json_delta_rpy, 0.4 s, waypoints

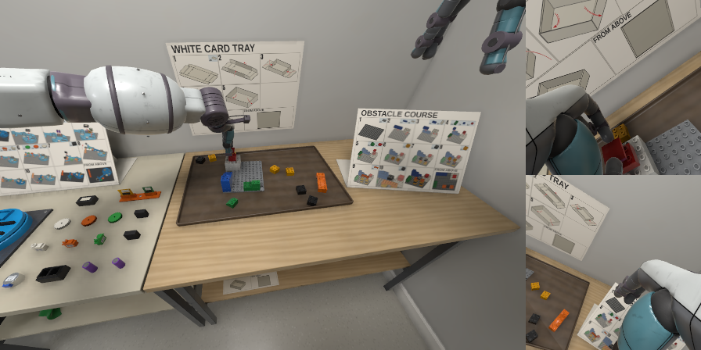R 600 -296 468, 0 0 -100, 100 0 0, 119, tips 21 -14 152, 30 130 154, 6 130 155. L 862 161 98, 0 1 -100, -99 -13 0, 13, tips 24 -34 134, 26 -79 136, 8 -55 79. Base. Head 2 41. Camera 245 3 506, 75 2 -66, 3 -100 0

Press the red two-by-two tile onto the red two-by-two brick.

{"right": {"position": {"x": 0.4, "y": -0.3, "z": 0.0}, "thumb": {"thumb_x": 0.0, "thumb_y": 0.1, "thumb_z": 0.0}}, "left": {"position": {"x": 0.5, "y": -2.9, "z": -12.2}, "rotation": {"roll": -0.6, "pitch": 0.0, "yaw": -1.8}, "grip": 0.00, "thumb": {"thumb_x": 0.9, "thumb_y": -11.2, "thumb_z": -4.7}, "index": {"index_x": 1.9, "index_y": 11.5, "index_z": -5.0}, "middle": {"middle_x": 0.0, "middle_y": 0.0, "middle_z": -0.1}}, "base": {"forward": 0.0, "left": 0.1, "turn_left": 0.0}}
